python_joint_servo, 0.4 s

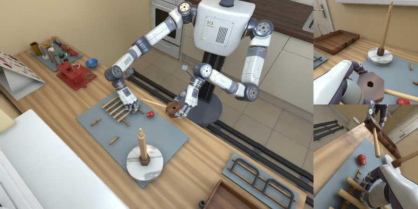R joints 60 32 -41 55 87 -77 -71, 685 -245 35, 12 5 -99, 24 97 8, 8, tips 15 36 124, 24 58 126, 6 59 125, -10 40 61, -20 39 55. L joints 49 12 -47 103 9 -90 98, 633 -5 134, 35 -51 -79, -82 -57 1, 68, tips 15 -5 124, 23 -88 125, 7 -88 125, -10 -43 56, -22 -42 51. Torso joints 604. Base. Camera 1157 174 850, -54 -30 -78, -49 87 0
right.servo_j([1.041, 0.553, -0.709, 0.952, 1.522, -1.347, -1.238])
right.gripper.move(0.008)
right.move_thumb(0.015, 0.036, 0.124)
right.move_index(0.024, 0.058, 0.126)
right.move_middle(0.006, 0.059, 0.125)
right.move_ring(-0.010, 0.040, 0.061)
right.move_little(-0.020, 0.039, 0.055)
left.servo_j([0.855, 0.207, -0.819, 1.791, 0.162, -1.572, 1.707])
left.gripper.move(0.068)
left.move_thumb(0.015, -0.005, 0.124)
left.move_index(0.023, -0.088, 0.125)
left.move_middle(0.007, -0.088, 0.125)
left.move_ring(-0.010, -0.043, 0.056)
left.move_little(-0.022, -0.042, 0.051)
torso.move(0.604)
base.move(0.000, 0.000, 0.000)

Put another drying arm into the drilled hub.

right.servo_j([1.052, 0.559, -0.707, 0.966, 1.522, -1.360, -1.221])
right.gripper.move(0.000)
right.move_thumb(0.016, 0.044, 0.122)
right.move_index(0.023, 0.053, 0.124)
right.move_middle(0.006, 0.055, 0.124)
right.move_ring(-0.009, 0.040, 0.057)
right.move_little(-0.021, 0.040, 0.052)
left.servo_j([0.855, 0.207, -0.818, 1.793, 0.162, -1.572, 1.708])
left.gripper.move(0.053)
left.move_thumb(0.017, -0.032, 0.121)
left.move_index(0.023, -0.073, 0.124)
left.move_middle(0.007, -0.075, 0.124)
